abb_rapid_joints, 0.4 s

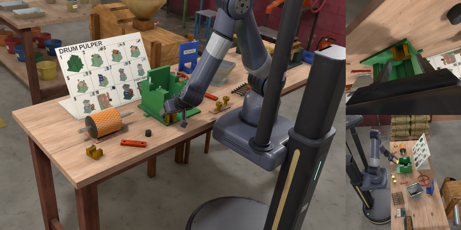R joints -72 39 116 -68 51 -35, 311 258 58, 68 -21 -70, 29 96 -1, 70. Torso joints 531. Base. Camera -574 1117 775, 61 -60 -51, -68 -74 6
MoveAbsJ [-72.1,38.6,116.0,-67.5,50.5,-34.6], vmax, fine, tool0;
g_MoveTo 70.0;
Set_torso [531.0];
Set_base [0.0,0.0,0.0];

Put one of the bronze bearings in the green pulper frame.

MoveAbsJ [-72.1,41.2,116.1,-70.2,49.5,-30.8], vmax, fine, tool0;
Set_base [0.1,-0.2,0.0];
